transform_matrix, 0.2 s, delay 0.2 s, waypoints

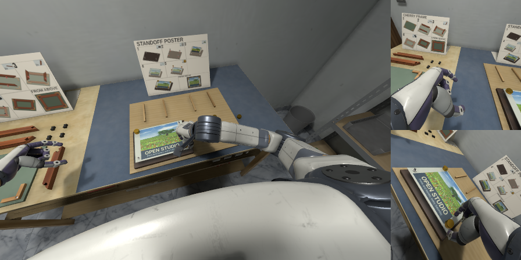R 397 -48 79, 0 -1 -100, 88 47 0, 26, tips 15 18 124, 15 75 126, 6 44 74, -10 42 65, -22 40 58. L 428 401 150, 28 -58 -77, -90 -44 0, 38, tips 11 -9 124, 21 -88 125, 5 -36 72, -9 -34 63, -20 -35 59. Base. Head -15 56. Camera 118 -18 584, 54 -14 -83, -26 -97 0
right matrix: -0.467 0.884 0.000 0.397 0.884 0.467 -0.008 -0.048 -0.007 -0.003 -1.000 0.079; gripper: 0.026; thumb: 0.015 0.018 0.124; index: 0.015 0.075 0.126; middle: 0.006 0.044 0.074; ring: -0.010 0.042 0.065; little: -0.022 0.040 0.058
left matrix: 0.337 -0.898 0.284 0.428 -0.688 -0.441 -0.577 0.401 0.643 -0.001 -0.766 0.150; gripper: 0.038; thumb: 0.011 -0.009 0.124; index: 0.021 -0.088 0.125; middle: 0.005 -0.036 0.072; ring: -0.009 -0.034 0.063; little: -0.020 -0.035 0.059
base: 0.000 0.000 0.000
head: -0.262 0.979

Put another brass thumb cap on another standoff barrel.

right matrix: -0.474 0.881 0.004 0.419 0.881 0.474 -0.002 -0.078 -0.003 0.003 -1.000 0.094; gripper: 0.028; thumb: 0.015 0.017 0.124; index: 0.015 0.076 0.126; ring: -0.010 0.041 0.066; little: -0.021 0.040 0.058
left matrix: 0.336 -0.900 0.278 0.428 -0.689 -0.437 -0.579 0.400 0.642 0.003 -0.767 0.150; gripper: 0.037; index: 0.021 -0.088 0.126; ring: -0.009 -0.034 0.064; little: -0.019 -0.034 0.059
base: 0.000 0.001 0.000
head: -0.273 0.975
